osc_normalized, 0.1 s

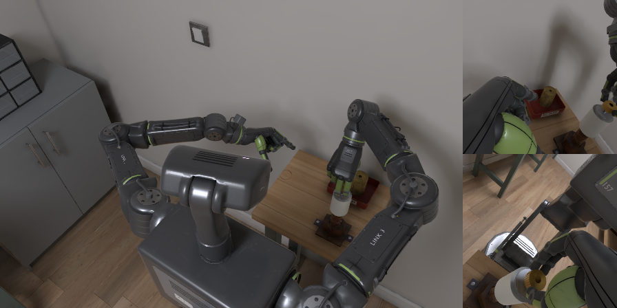R 463 -111 240, 1 1 -100, -100 -9 -1, 22, tips 15 29 124, 24 65 125, 6 66 125, -10 43 56, -22 41 51. L 453 92 262, -10 -78 -61, -99 13 0, 70, tips 15 12 123, 15 -102 125, 6 -44 74, -10 -40 66, -22 -39 60. Base. Camera -241 -273 1146, 52 42 -74, 57 -82 -7

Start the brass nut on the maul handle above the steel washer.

[-0.001, -0.001, -0.018, 0.000, 0.000, 0.000, 0.85, 0.000, 0.000, 0.000, 0.000, 0.000, 0.000, 0.000, 0.000, 0.000, 0.000, 0.000, 0.000, 0.000, 0.000, 0.000, 0.000, 0.000, 0.000, 0.000, 0.000, 0.000, -0.47, 0.000, 0.000, 0.000, 0.000, 0.000, 0.000, 0.000, 0.000, 0.000, 0.000, 0.000, 0.000, 0.000, 0.000, 0.000, 0.000, 0.000, 0.000]
